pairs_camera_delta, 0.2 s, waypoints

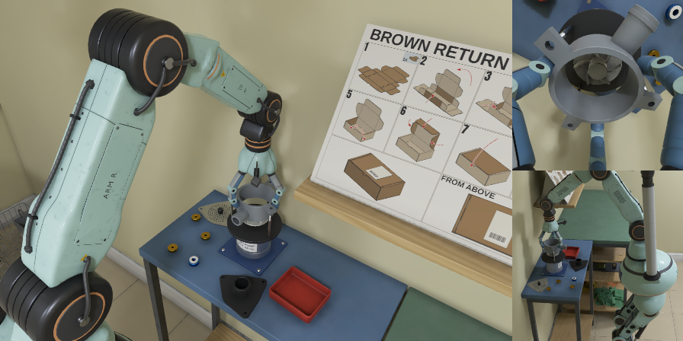R -1 64 1004, -3 81 59, -85 -34 41, 91, tips 0 -55 147, 46 26 146, -46 26 147. Base. Camera 834, 4 -80 -59

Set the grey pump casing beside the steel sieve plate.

position x=-6 y=-47 z=-24 rotation rx=-0.1 ry=+0.0 rz=+0.1 grip=-15 thumb thumb_x=+0 thumb_y=+22 thumb_z=-3 index index_x=-31 index_y=-17 index_z=-8 middle middle_x=+31 middle_y=-17 middle_z=-7 | base forward=+0 left=+0 turn_left=+0.0
